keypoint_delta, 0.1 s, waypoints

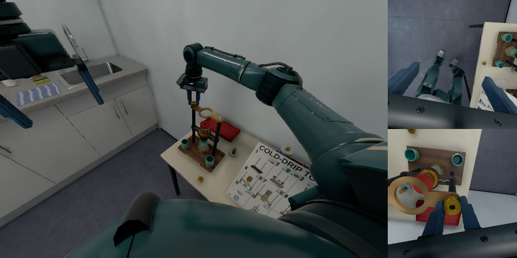R -1 346 524, 0 100 0, -93 0 37, 27. L -258 153 212, 0 100 0, 79 0 61, 110. Base. Head -18 45. Camera 666, 0 71 71, 100 0 0

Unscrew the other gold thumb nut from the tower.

R500501500505500492493500508 L500500500501500500500500501 B500500500 E495497
